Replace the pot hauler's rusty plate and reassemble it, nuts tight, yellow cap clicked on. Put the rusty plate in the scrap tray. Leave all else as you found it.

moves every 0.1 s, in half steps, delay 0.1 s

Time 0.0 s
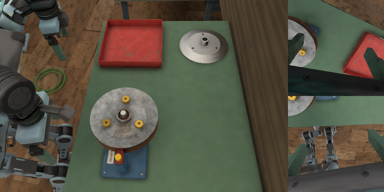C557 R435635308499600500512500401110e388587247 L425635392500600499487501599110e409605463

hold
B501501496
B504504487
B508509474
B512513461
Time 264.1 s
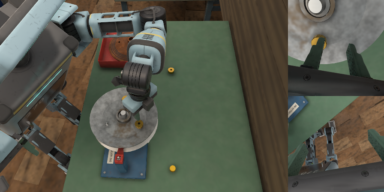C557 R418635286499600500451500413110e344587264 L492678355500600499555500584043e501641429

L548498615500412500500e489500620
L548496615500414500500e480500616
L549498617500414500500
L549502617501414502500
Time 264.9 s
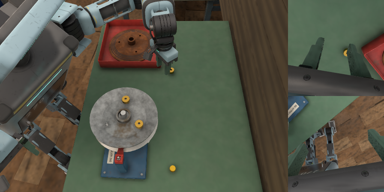C557 R417635286499600500451500413110e344587264 L512681406500600499429500570043e487645476

L541560596500390500500
L534576582501390498500
L527592563501392498500e466512539
L519604544500396500500e474512526
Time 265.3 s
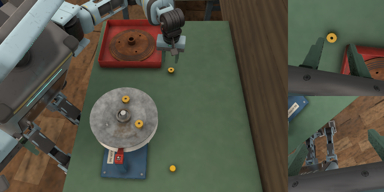C557 R417635286499600500450500413110e344587264 L519697424500600500400500495043e477649488

L510594526500414500500e487516512
L503576512500440500500e497512503
L501544502499468498500
hold
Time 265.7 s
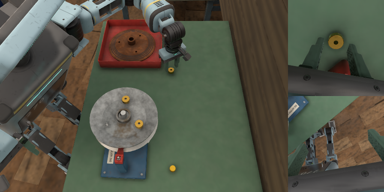C557 R418635286499600500451500413110e344587264 L521714428500600500414500449043e476651489

hold
L500498500500500500500
L500502500
L502514499
L502524499
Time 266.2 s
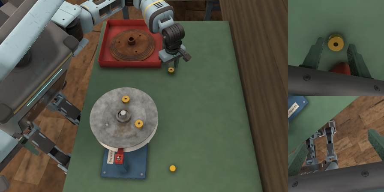C557 R418635286499600500451500413110e344587264 L521714428501600500414500449043e476652489

L502520499
L500508500500500500460
L500500500500500500460
L500500500500500500460
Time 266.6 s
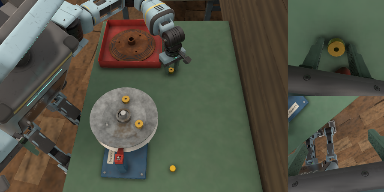C557 R418635286499600500451500413110e344587264 L521718427500600500414500449033e476652489

L500500500
L500498500
L500488500
L500470500500498500500
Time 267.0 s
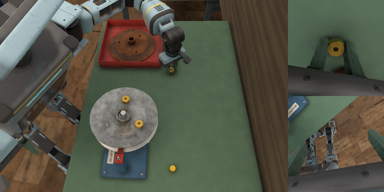C557 R418635286499600500450500413110e344587264 L521717428500600500414500449029e476652489

L497438497500486500500
L493406492500472500500
L486388479500460500500
L473384464500454500500
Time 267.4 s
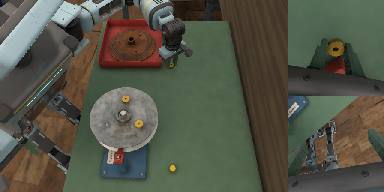C557 R418635286499600500451500413110e344587264 L519699425501600499425500434029e476649489

L459394445501450502500
L446410430501448502500e538474460
L436430417500448500500e543472448
L427448409500450500500e546472437
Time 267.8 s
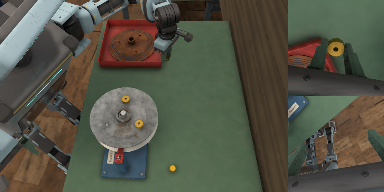C557 R418635286499600500450500413110e344587264 L510680413501600500451500413029e483644481

Re500498500 L424466403501452502500e546472428
L423476400501454502500e547472418
L420488398498458501500e544476408
L418494399498460501500e538474403
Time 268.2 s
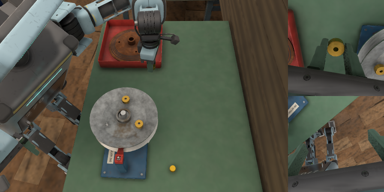C557 R418636286499600500450500413110e344587264 L494673392500600500484500401029e493638463

L420498398498460501500e533472392
L421502400501460502500e527474384
L420502398498460501500e516468383
L420502398498460501500
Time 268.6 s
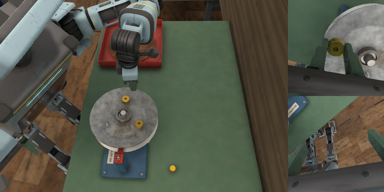C557 R418635286499600500450500413110e344587264 L477673370500600500513500401029e499632438

L421502400498460501500
L422504404500462500500
L434508417498466501500
L452508437498474501500
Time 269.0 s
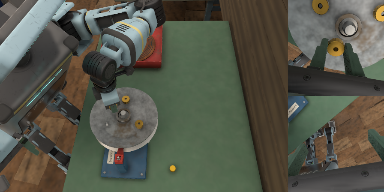C557 R418635286499600500450500413110e344587264 L460674349500600501540500408029e497627412

L475506466498484501500
L492502488
hold
hold
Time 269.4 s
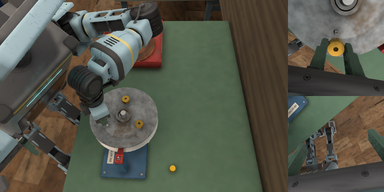C557 R418635286499600500451500413110e344587264 L455675342500600500549500413029e495626407

L506520505
L511540509
L509548508
L503542503
